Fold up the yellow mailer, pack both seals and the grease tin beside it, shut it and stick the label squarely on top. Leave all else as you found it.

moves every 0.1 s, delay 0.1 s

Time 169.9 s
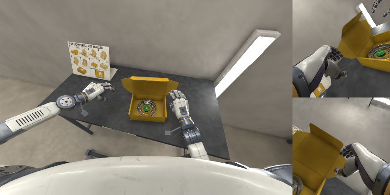C553 R538621338482549585490413548051t515516624i521579625m504582625r488581622l473583609e571631207 L442625349536581546444558441052t515487625i521420625m504420625r487419621l473417609e363577251 E500554

R543514512499508500500 L504504501510487494500
R536513519499507500500 L504503502510487494500
R529512527499506499500 L505504503509487493500e512530491
R519511535 L505505505509487493500e515534492
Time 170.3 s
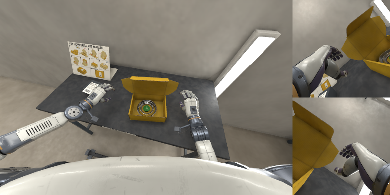C553 R556626344491550586496414550051t515514624i521580625m504580625r488581622l473583609e573631210 L443626350532570564461571441052t515487625i521420625m504420625r487419621l473417609e366585247 E500554

R509509539500502500500 L505506507510487494500
R503508540 L506506512510487494500
R500506537 L507506517509487494500
R500503523 L508507527507490495500
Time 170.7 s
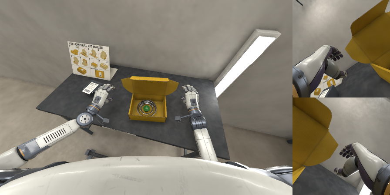C553 R561631361494550586497414550052t515514624i521580625m504580625r488581622l473583609e574636229 L445628355523556580482583447052t515487625i521420625m504420625r487419621l473417609e376604245 E500554

R500501508 L509508535505494497500
L508507540503497499500
L507506538
L504504524
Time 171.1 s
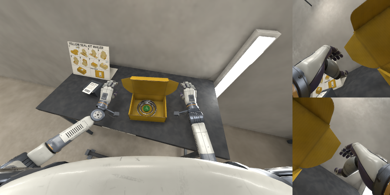C553 R561631365494551586497414550052t515514624i521580625m504580625r488581622l473583609e573637231 L448630368519550585489587451052t515487625i521420625m504420625r487419621l473417609e385614252 E500554

hold
hold
hold
R500500500
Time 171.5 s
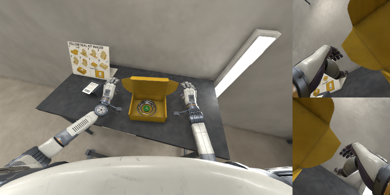C553 R561631365494551586497414550052t515514624i521580625m504580625r488581622l473583609e573637231 L449632374519550585489587451052t515487625i521420625m504420625r487419621l473417609e389616256 E500554

R499501501 L502500501
R492500501 L508500500
R485500501 L515500498
R485500500 L513500497
